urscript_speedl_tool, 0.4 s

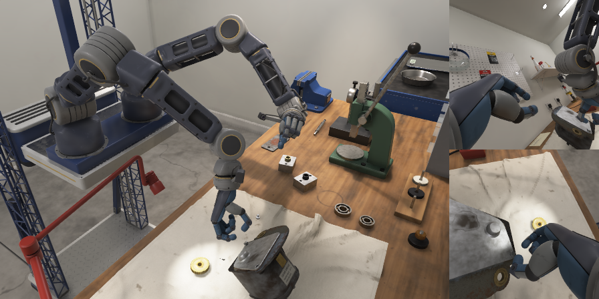R 30 610 585, 61 70 -37, -79 56 -24, 10, tips 14 22 90, 15 52 91, 5 37 62, -8 34 55. L 144 471 773, -34 41 -84, -15 86 48, 6, tips 13 -26 104, 13 -53 105, 5 -36 62, -8 -34 55. Camera 704, -1 54 84, 100 1 0

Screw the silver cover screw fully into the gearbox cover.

speedl(in_tool([0.001, 0.001, 0.008, -0.01, 0.01, -0.68]), a=5) # right
rq_move(237) # right
set_thumb([0.001, 0.011, -0.005]) # right
set_index([0.001, -0.008, -0.005]) # right
set_middle([0.001, 0.000, -0.004]) # right
set_ring([0.000, -0.001, -0.003]) # right
speedl(in_tool([0.000, 0.000, 0.000, 0.00, 0.00, 0.00]), a=5) # left
rq_move(234) # left
set_thumb([0.000, 0.000, 0.000]) # left
set_index([0.000, 0.000, 0.000]) # left
set_middle([0.000, 0.000, 0.000]) # left
set_ring([0.000, 0.000, 0.000]) # left
